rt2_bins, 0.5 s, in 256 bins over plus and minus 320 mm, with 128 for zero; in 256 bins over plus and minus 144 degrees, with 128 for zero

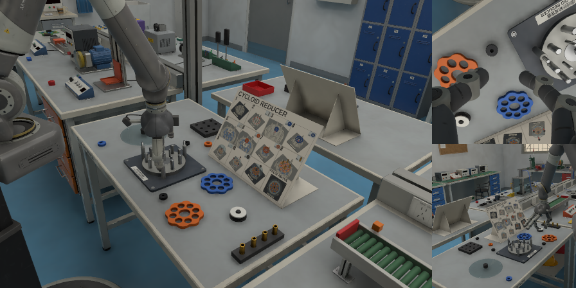R 360 -255 155, 6 4 -100, 84 54 7, 41, tips 0 -33 176, 30 124 157, 0 31 179, -30 122 159. Base. Camera -371 -853 722, 77 41 -48, 48 -88 2

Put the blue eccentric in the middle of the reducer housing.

0 146 180 128 128 129 135 180 128 128 128 128 128 128 128 128 128 128 128 128 128 128 128
